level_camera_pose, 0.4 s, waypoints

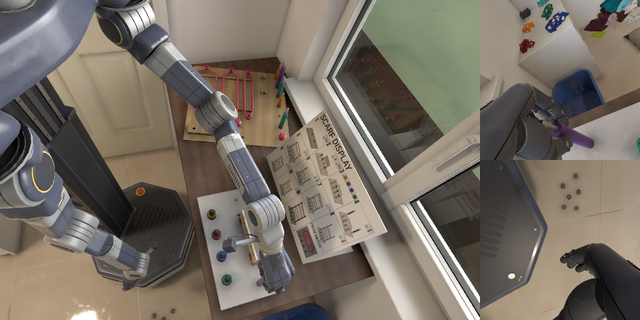R -327 1192 184, -76 58 29, 41 78 -48, 96, tips 15 -12 123, 21 106 124, 4 106 125, -13 107 122, -28 104 102. L 164 788 106, 0 100 -2, -43 1 90, 12, tips 15 -33 124, 21 -60 125, 4 -60 125, -12 -54 121, -28 -56 109. Base. Camera 1656, 10 85 52, 99 -12 0
R418798296424558529541578452096t500500500i500500500m500500500r500500500l500500500 L541697276500600498457501590012t500500500i500500500m500500500r500500500l500500500 B500500500

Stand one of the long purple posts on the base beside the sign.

L541697277500600499457501590018t500504500i500496500m500496500r500496500l500496500
